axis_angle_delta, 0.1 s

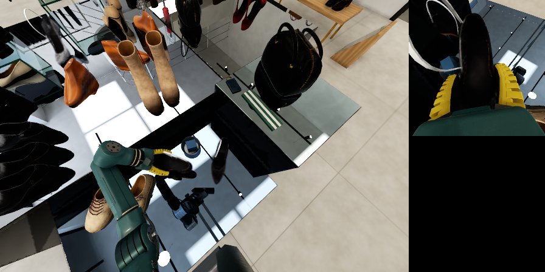R 171 231 174, 52 -41 -75, -63 -78 -1, 70. Base. Camera 234 44 795, 22 29 -93, 79 -61 0

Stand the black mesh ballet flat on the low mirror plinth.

position: 1.0 -4.0 -3.3; rotation: 0.00 0.00 -1.00 9.0; gripper: 3.1
base: 0.0 0.0 0.0
